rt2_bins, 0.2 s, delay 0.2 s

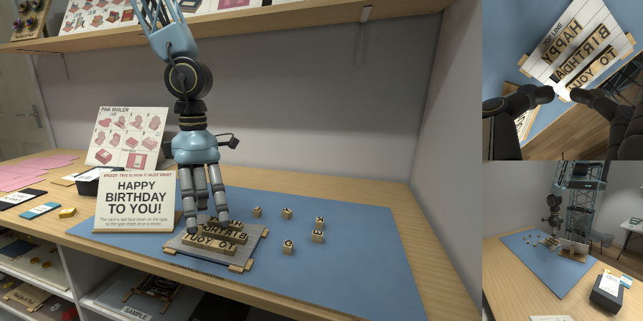R 494 55 99, -6 0 -100, -85 -52 5, 21, tips 0 -23 158, 30 124 158, 0 20 160, -30 120 161. Camera 16 -167 374, 92 22 -31, 23 -97 -3

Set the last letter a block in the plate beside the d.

0 128 128 116 129 132 189 220 128 128 128 128 128 128 128 128 128 128 127 129
